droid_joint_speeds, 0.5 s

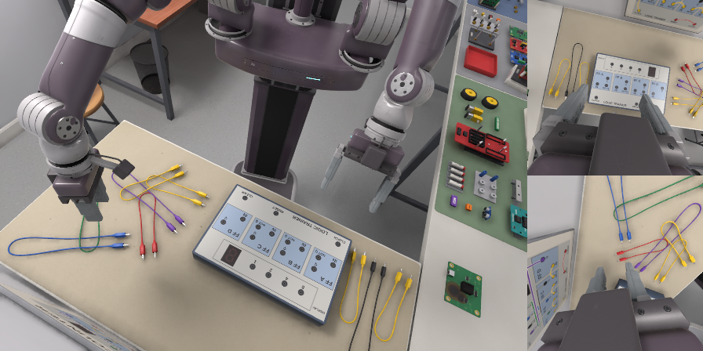R joints 15 58 7 58 6 49 57, 614 -323 222, 14 4 -99, -96 -25 -15, 38. L joints 3 -1 45 97 48 12 -63, 503 175 310, 50 -13 -85, -26 -97 0, 94. Torso joints 872. Base. Camera 841 -3 806, -56 0 -83, -18 97 12

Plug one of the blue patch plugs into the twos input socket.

[0.00, 0.03, -0.04, 0.03, 0.00, -0.02, 0.00, 0.60, 0.00, -0.02, 0.06, -0.03, 0.06, -0.01, -0.06, 0.00, -0.091, 0.000, 0.000, 0.000]
